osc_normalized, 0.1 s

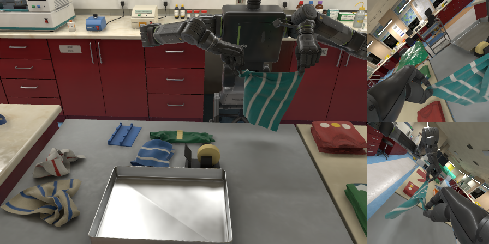R 484 -111 1097, 3 34 -94, 5 94 34, 0, tips 14 42 125, 18 53 126, 7 45 63, -10 43 56, -22 42 51. L 482 119 1096, 18 0 -98, -98 1 -18, 0, tips 16 -40 124, 17 -54 125, 7 -45 63, -10 -43 56, -22 -42 51. Base. Camera 1579 -262 1520, -86 -4 -51, -5 100 0

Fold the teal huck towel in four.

[0.003, 0.001, -0.001, 0.013, 0.001, 0.076, 1.00, 0.000, 0.000, 0.000, 0.000, 0.000, 0.000, 0.000, 0.000, 0.000, 0.000, 0.000, 0.000, 0.000, 0.000, 0.000, 0.000, 0.000, 0.000, 0.000, 0.000, 0.000, 1.00, 0.000, 0.000, 0.000, 0.000, 0.000, 0.000, 0.000, 0.000, 0.000, 0.000, 0.000, 0.000, 0.000, 0.000, 0.000, 0.000, 0.000, 0.000]
